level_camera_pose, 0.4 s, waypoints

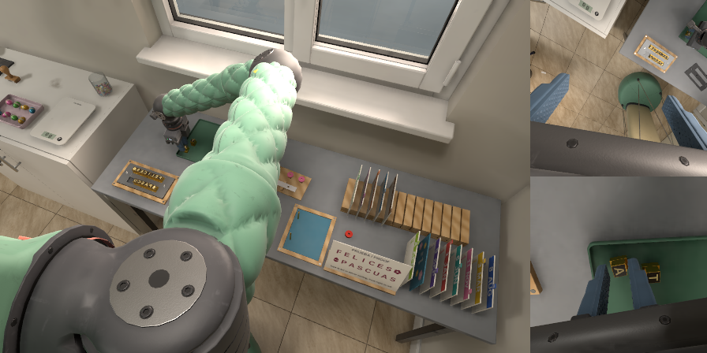R -357 982 747, 1 100 0, 22 0 98, 23. L -716 368 683, 0 100 0, 100 0 -7, 110. Base. Camera 1783, -4 85 52, 100 4 0
R411746437501600500522500598023 L321592421500600500600500493110 B500500500

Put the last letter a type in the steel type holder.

R411749437501600500522500598023
